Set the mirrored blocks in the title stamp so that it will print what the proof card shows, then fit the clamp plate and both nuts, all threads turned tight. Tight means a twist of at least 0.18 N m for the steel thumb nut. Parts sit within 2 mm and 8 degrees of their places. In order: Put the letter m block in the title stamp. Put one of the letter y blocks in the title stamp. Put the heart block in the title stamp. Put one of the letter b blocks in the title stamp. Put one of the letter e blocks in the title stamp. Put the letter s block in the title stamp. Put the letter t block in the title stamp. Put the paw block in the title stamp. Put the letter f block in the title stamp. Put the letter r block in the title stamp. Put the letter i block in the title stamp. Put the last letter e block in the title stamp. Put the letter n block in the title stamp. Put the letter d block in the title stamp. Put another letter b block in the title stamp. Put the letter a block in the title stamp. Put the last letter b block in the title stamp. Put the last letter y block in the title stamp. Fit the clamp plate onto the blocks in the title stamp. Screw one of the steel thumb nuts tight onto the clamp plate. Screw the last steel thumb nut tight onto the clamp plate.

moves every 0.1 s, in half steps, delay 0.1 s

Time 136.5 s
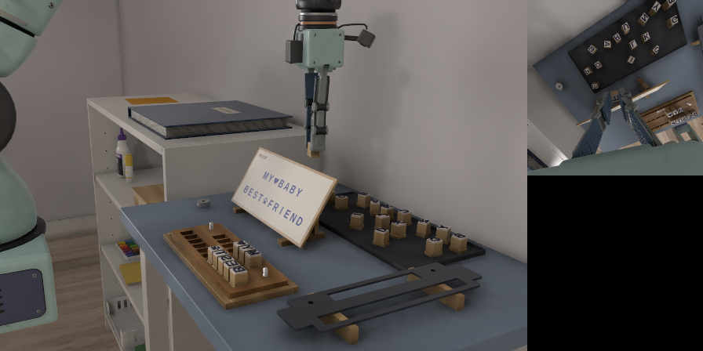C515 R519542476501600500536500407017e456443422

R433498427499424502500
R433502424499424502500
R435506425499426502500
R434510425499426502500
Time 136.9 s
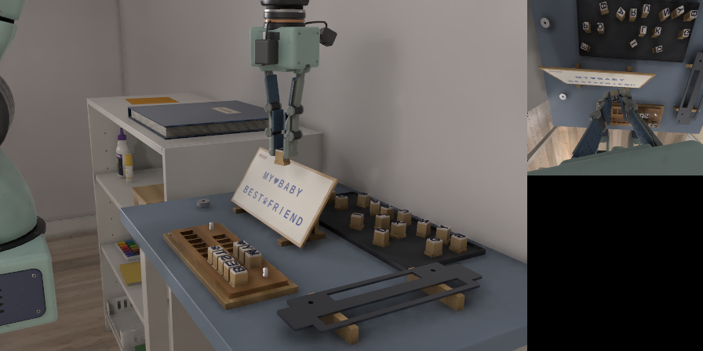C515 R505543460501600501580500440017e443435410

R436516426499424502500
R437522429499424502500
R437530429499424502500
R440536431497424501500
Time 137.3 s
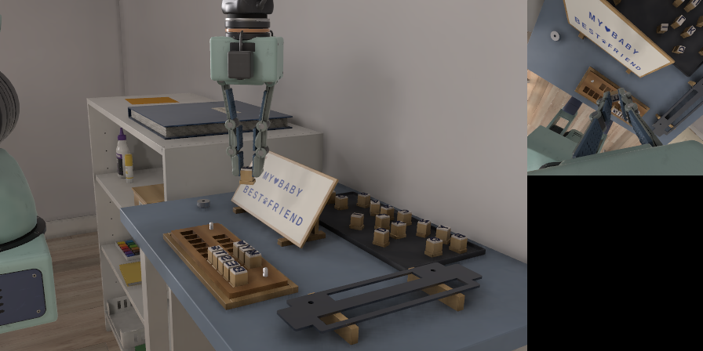C515 R491548444500600501600500493017e428431404

R446550437498424499500
R455564448500428500500
R473570468499450502500
R487568484499474502500
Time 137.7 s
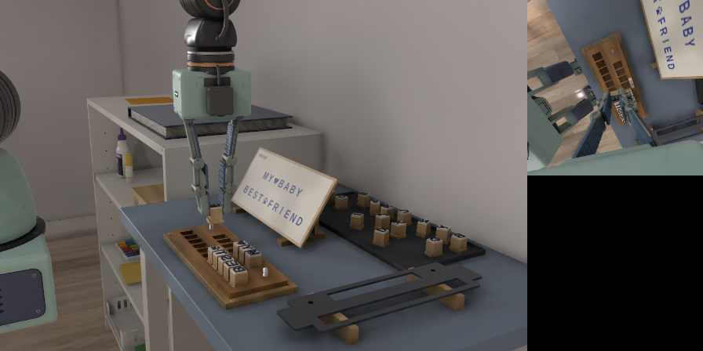C515 R482561433500600500591500541017e426431403

R495546497500490500500
R497526501
hold
R500502500
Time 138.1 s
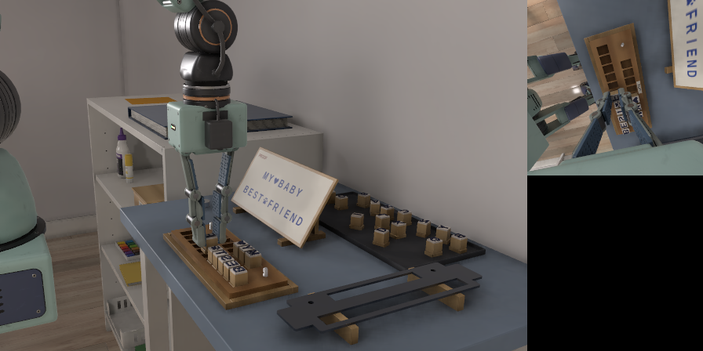C515 R481568432500600500589500545017e431432404

hold
hold
R500504500498500499500
R501506498
R500508500
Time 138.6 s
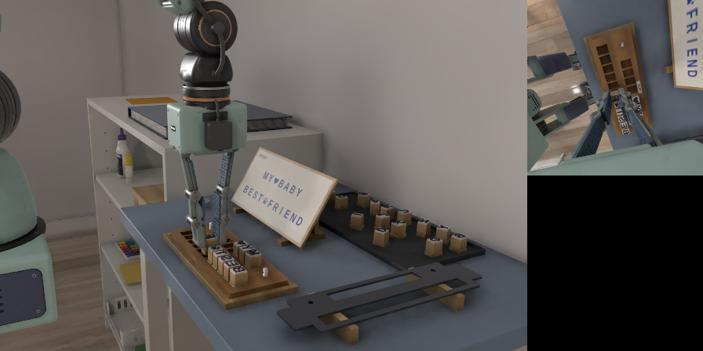C515 R481568432500600500589500545017e432432404

R500508500
R500508500
R500508500
R500506500
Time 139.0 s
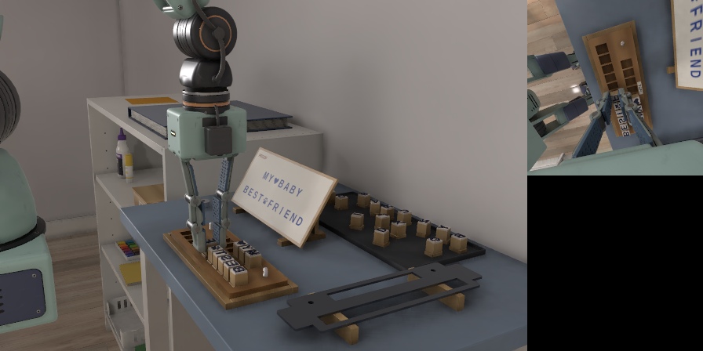C515 R481570432500600499589500545017e434432405

hold
hold
R500500500500500500510
R500500500500500500508
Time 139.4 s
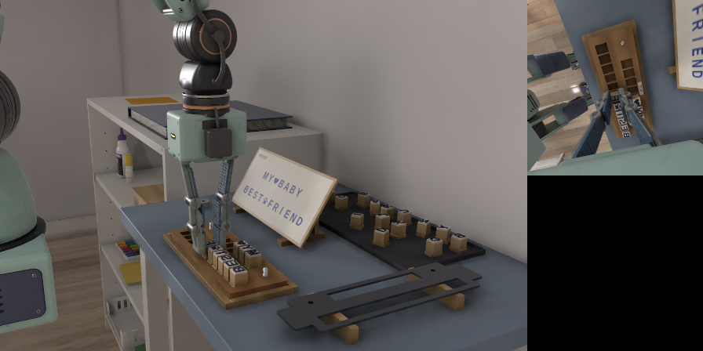C515 R481570432500600500589500545017e434432405

hold
hold
R502482501
R505450503
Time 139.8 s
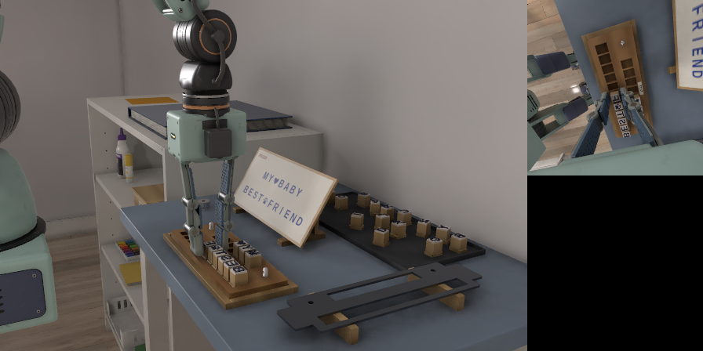C515 R481570432500600499589500545025e433432405

R518426509500498500500
R538418523
R559426534
R572440543499498502500
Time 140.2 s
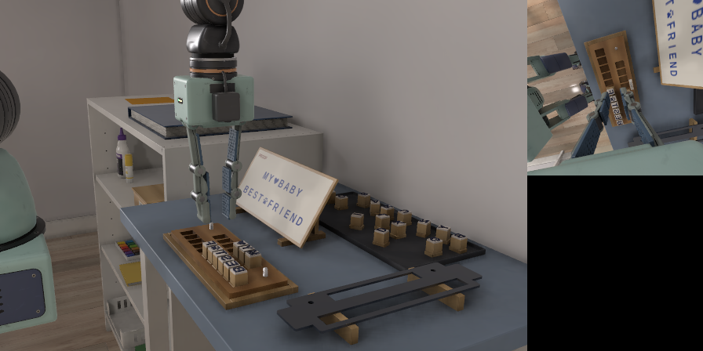C515 R487554436501600500589500546025e426431403

R583456548
R590468553500498500500
R593480555
R592488554501498498500
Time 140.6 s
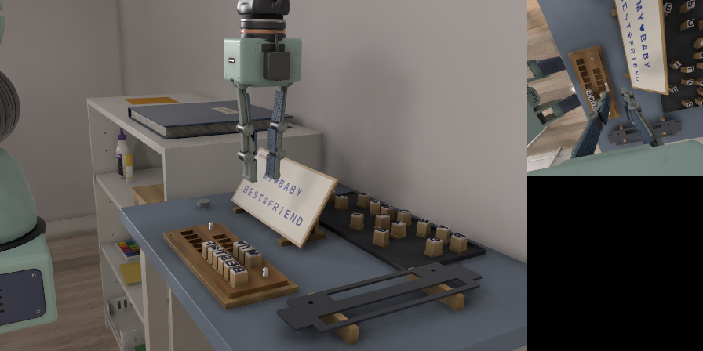C515 R505545446500600499588501547025e442434407

R593494555501496498500
R592500557
R593508555501498498500
R592514557501498498500
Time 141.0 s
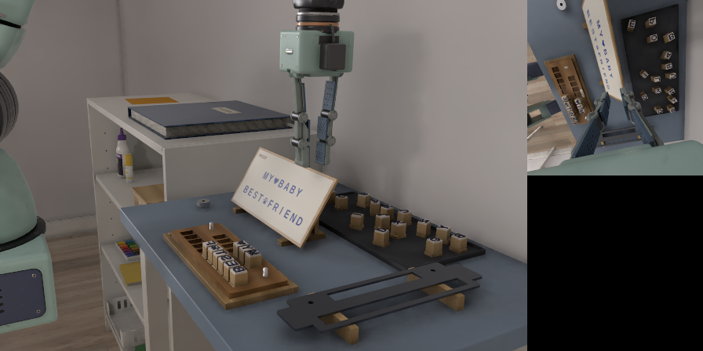C515 R524544459499600499588501548025e460443414

R592520554501498498500
R589528554501498498500
R585540549501498498500
R580552549501498498500
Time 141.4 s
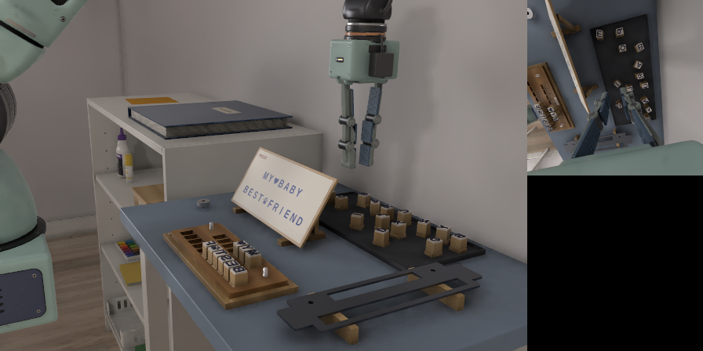C515 R544548470499600499587501550025e478458423

R564562538502498497500
R539566524502498497500
R521554512
R508534506
